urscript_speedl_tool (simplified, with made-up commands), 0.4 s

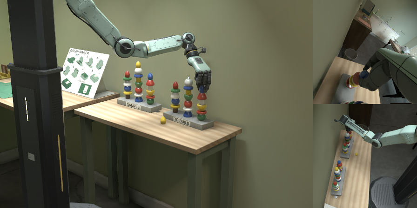R 235 530 2072, 0 100 0, 47 0 -88, 16, tips 18 31 148, 20 79 150, 8 54 77, -13 50 67. Camera 738, 0 28 96, 100 0 0

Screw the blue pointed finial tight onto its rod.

speedl(in_tool([0.000, 0.001, 0.001, -0.01, 0.00, -1.23]), a=5)
rq_move(200)
set_thumb([0.001, -0.007, 0.000])
set_index([-0.001, 0.015, 0.000])
set_middle([0.000, -0.004, 0.027])
set_ring([0.000, -0.003, 0.024])
